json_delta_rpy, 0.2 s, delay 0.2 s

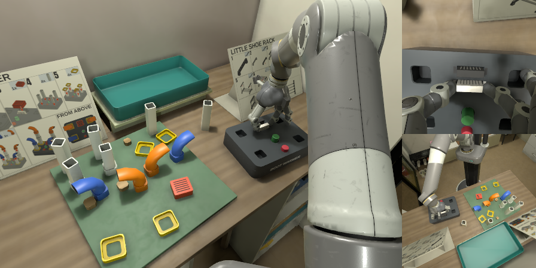R 733 28 92, 1 0 -100, 63 -78 1, 44, tips 0 -34 176, 30 94 176, 0 34 178, -30 94 177. Camera -29 191 706, 73 6 -69, 16 -98 8

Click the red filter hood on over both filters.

{"arm": {"position": {"x": -7.0, "y": 6.0, "z": 22.8}, "grip": 0.45, "thumb": {"thumb_x": 0.0, "thumb_y": -6.1, "thumb_z": 0.0}, "index": {"index_x": 0.0, "index_y": 11.2, "index_z": -6.4}, "middle": {"middle_x": 0.0, "middle_y": 4.6, "middle_z": 0.0}, "ring": {"ring_x": 0.0, "ring_y": 17.3, "ring_z": -11.5}}}
